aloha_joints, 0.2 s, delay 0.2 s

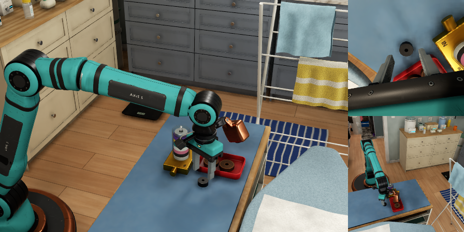R joints 13 17 83 0 80 -57, 811 -178 67, 0 0 -100, -70 72 0, 52. Camera 759 -1250 937, -3 85 -53, 100 3 -1
[0.233, 0.301, 1.442, -0.003, 1.396, -1.002, 0.47]

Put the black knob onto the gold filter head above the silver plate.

[0.233, 0.304, 1.467, -0.004, 1.369, -1.001, 0.47]
